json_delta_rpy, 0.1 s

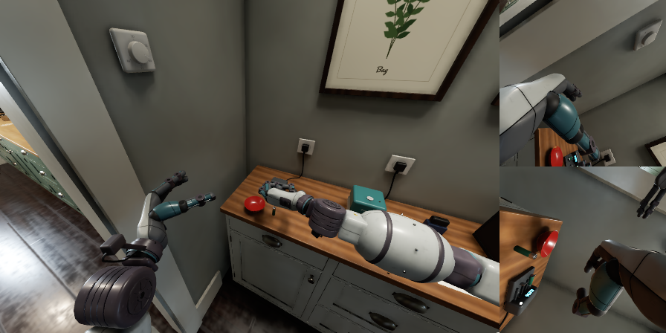R 672 -300 175, 92 -35 -16, 35 94 0, 25, tips 24 27 133, 25 90 135, 8 54 93. L 585 9 311, 49 -87 8, -87 -49 4, 119, tips 21 13 152, 30 -130 154, 6 -130 154. Camera 194 -28 607, 80 -26 -54, -31 -95 0

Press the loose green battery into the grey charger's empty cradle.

{"right": {"position": {"x": -0.2, "y": 0.0, "z": -16.0}}}
